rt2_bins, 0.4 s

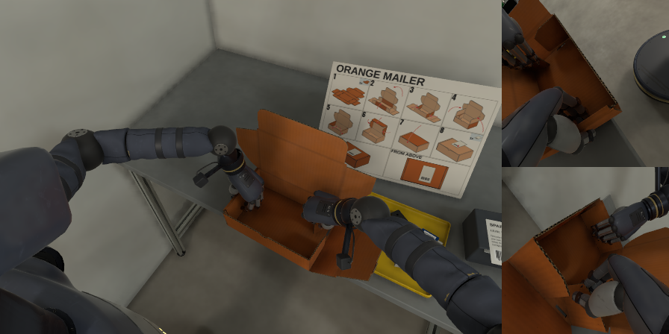R 542 -105 910, 36 3 -93, -9 100 0, 0, tips 24 39 124, 21 50 125, 5 43 121, -12 42 120, -27 49 109. L 500 108 894, 1 30 -95, 4 95 30, 9, tips 16 -35 123, 21 -59 124, 4 -60 123, -12 -58 119, -27 -60 109. Base. Camera 111 -223 1675, 51 37 -78, 51 -86 -7

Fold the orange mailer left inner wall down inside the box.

0 128 128 128 128 128 128 255 128 128 128 128 128 128 128 128 128 128 128 128 128 128 128 128 128 126 165 127 127 254 129 128 127 128 127 128 128 128 128 128 128 128 128 128 128 128 128 128
